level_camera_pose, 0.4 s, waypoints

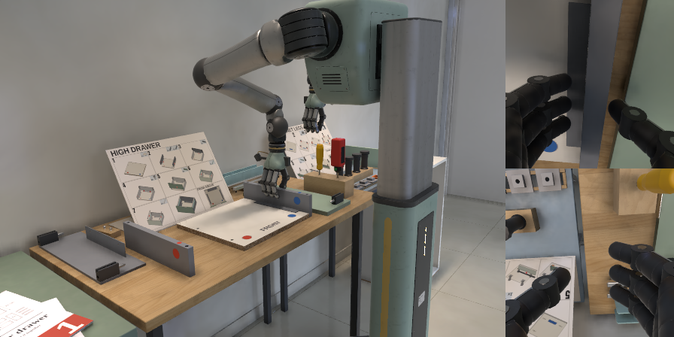R 258 278 1792, 0 100 0, -65 0 -76, 36, tips 0 -27 145, 23 26 146, 0 26 146, -23 26 146. L 71 452 1468, -3 100 -2, 65 3 76, 34, tips 0 27 145, 23 -25 147, 0 -25 147, -23 -25 146. Base. Camera 521, -1 24 97, 100 4 0
R564569698500600500435500424036t500500500i500500500m500500500r500500500 L518613617497600498565503576034t500500500i500500500m500500500r500500500 B500500500

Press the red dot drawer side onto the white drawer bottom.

R564553698499600500455500411036 L507598610497600498565503576036t500501500m500499500r500499500
